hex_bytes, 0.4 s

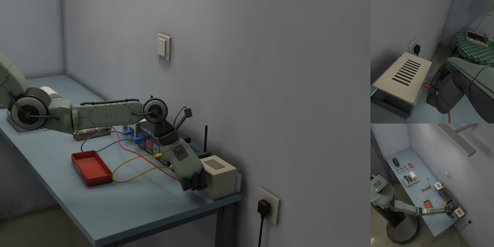R 55 714 1329, 17 92 35, 54 21 -82, 0, tips 21 43 129, 25 65 132, 8 54 76, -14 52 67. Base. Camera 747, 1 36 93, 100 -4 0

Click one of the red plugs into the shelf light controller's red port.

83D7F08147C77F8894FFF8068287CD8067DA7CD800800800800800800800800800
